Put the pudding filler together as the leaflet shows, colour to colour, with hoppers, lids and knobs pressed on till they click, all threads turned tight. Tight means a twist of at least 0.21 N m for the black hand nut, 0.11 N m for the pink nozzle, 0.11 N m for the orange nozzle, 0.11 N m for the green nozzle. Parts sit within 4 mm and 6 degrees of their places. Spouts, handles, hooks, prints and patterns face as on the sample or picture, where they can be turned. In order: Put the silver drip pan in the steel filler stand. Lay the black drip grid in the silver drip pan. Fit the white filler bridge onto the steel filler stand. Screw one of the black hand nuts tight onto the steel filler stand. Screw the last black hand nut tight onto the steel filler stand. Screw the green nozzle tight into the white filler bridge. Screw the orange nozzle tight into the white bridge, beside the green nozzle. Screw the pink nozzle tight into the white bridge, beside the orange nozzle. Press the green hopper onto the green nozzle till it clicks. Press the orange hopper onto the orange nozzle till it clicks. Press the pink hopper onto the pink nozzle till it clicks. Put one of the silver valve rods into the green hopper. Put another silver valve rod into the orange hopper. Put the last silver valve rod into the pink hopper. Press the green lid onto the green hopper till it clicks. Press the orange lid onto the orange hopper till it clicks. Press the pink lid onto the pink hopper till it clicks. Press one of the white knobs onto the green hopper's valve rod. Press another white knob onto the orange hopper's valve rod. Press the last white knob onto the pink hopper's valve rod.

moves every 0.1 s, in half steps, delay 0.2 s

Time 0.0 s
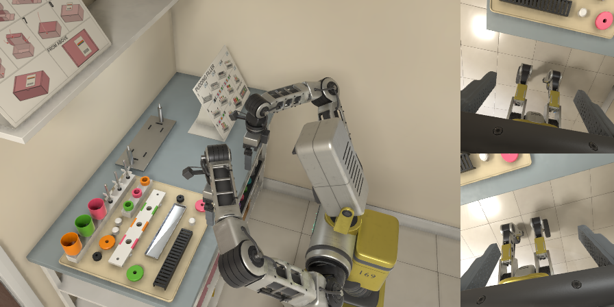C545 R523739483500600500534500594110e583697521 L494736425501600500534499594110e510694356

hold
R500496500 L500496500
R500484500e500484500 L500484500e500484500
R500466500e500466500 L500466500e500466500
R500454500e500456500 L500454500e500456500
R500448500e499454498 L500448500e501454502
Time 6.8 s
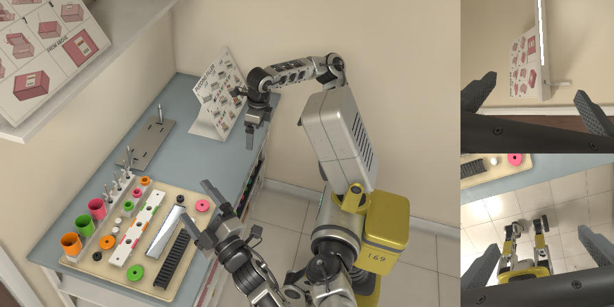C545 R523715483500600500534500594110e583674521 L477679389440473575445582485110e554705291

L477484501500474574500e428546510
L491488495504472574500e437554511
L504496488507468570500e445562514
L516506481513466568500e455568516
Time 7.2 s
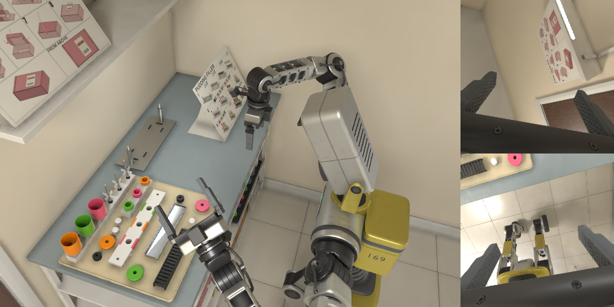C545 R523715483500600500534500594110e583674521 L472676389450443565414541469110e538715294

L528514473517466567500e465576519
L540524466520464563500e476580516
L552534457525462561500e486584519
L566538451530460561500e494586522
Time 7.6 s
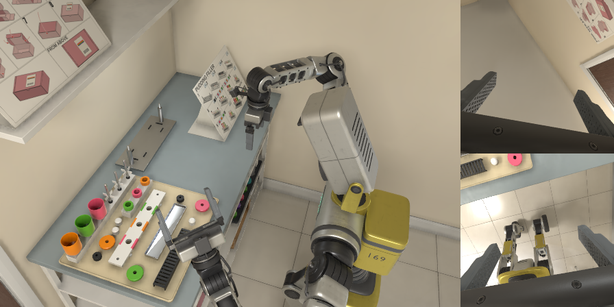C545 R523715483500600500534500594110e583674521 L476678385468419548413506451110e531726296

L584538442536460561500e505588524
L609528423549464566500e513588525
L636504394564476576500e508580531
L652474370572494585500e494558533
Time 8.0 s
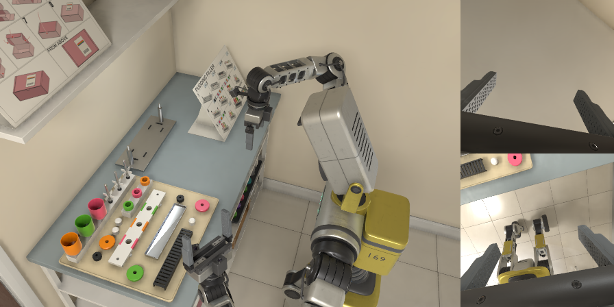C545 R523715483500600500534500594110e583674521 L492686373499402520435485426110e530744300

L656456358567516589500e478532531
L654462359555530592500e464510528
L647482364543536595500e456494525
L638508374533534597500e455484521
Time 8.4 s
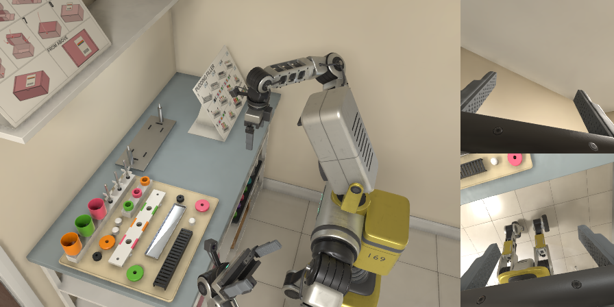C545 R523715483500600500534500594110e583674521 L524681345556422472443488419110e530756306

L629536387527530597500e455478521
L613558402522522595500
L593570416519514589500
L575572430520506580500
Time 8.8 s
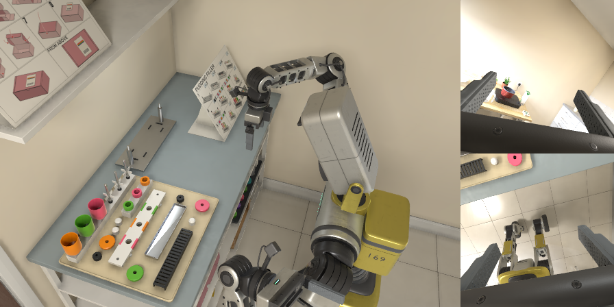C545 R523715483500600500534500594110e583674521 L556687317581492442444461427110e519753312

L563566442522502569500
L551556451525498555500
L544548454528498542500e479458502
L540542455531500533500e483456501
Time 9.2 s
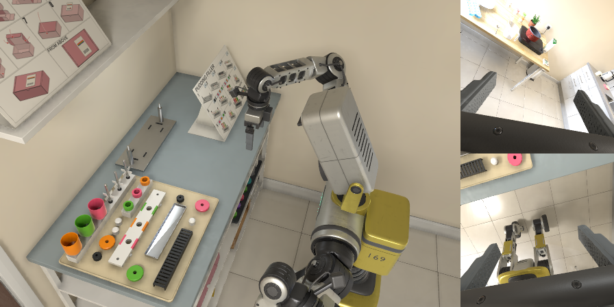C545 R523715483500600500534500594110e583674521 L568700305573538443464451421110e515747313

L538538456533502528500e491454493
L539534458533506521500e497456488
L537536459534508519500e500456489
L533540458533512517500e499462492
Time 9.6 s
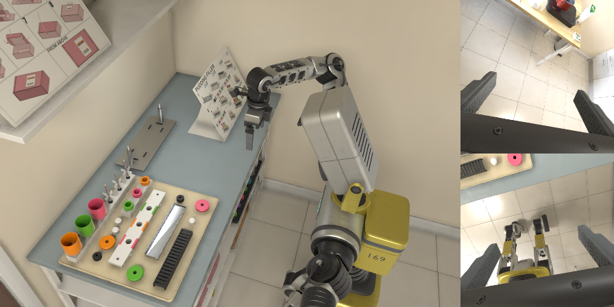C545 R523715483500600500534500594110e583674521 L578710294559569458474468409110e512736312

L528544458530514516500e504468490
L524546460528514516500e504470490
L522550463526516515500
L517552467524518516500
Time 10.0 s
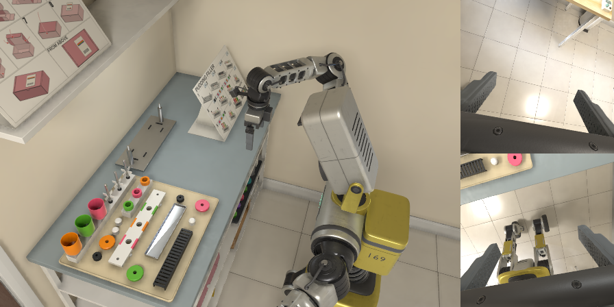C545 R523715483500600500534500594110e583674521 L583718286548583471469485406110e512730310

L511554469522518517500e511478489
L508554471520516518500e507474491
L504554472518516517500
L501552476515516515500
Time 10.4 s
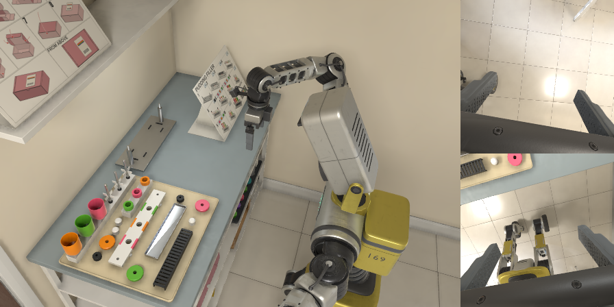C545 R523715483500600500534500594110e583674521 L587732278531593483456498410110e515723307

L497550477513516516500
L494548481513516516500e507482495
L493546483511514515500e507482495
L492542486510512513500
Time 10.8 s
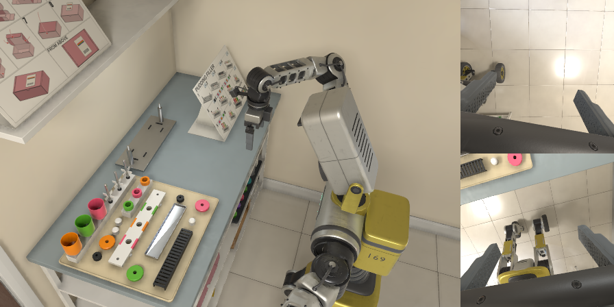C545 R523715483500600500534500594110e583674521 L586743273518598491446502416110e517719305

L490538487507512512500
L489536489507512512500
L490530491506510510500
L490526491504508509500
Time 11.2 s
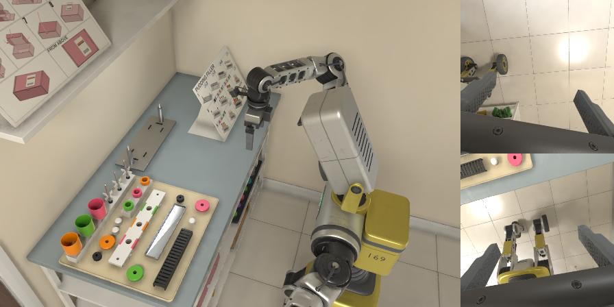C545 R523715483500600500534500594110e583674521 L584752270508600496438502422110e519718304

L491522493503506507500
L494518496502504506500
L495514498502504506500
L497510497
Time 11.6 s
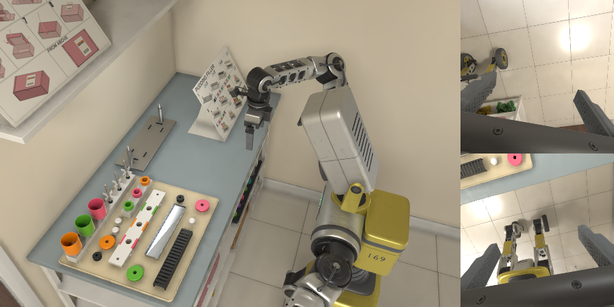C545 R523715483500600500534500594110e583674521 L583756269502600499434501425110e520718303

L497504497501502502500
hold
L500500500
hold
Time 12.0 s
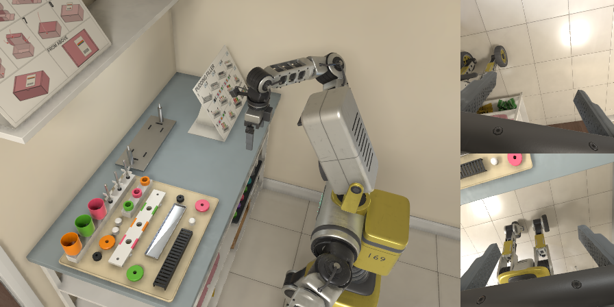C545 R523715483500600500534500594110e583674521 L582758268500600500433500426110e520717303

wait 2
B500500495
B500500487
B500500478
R501500502 B500500470
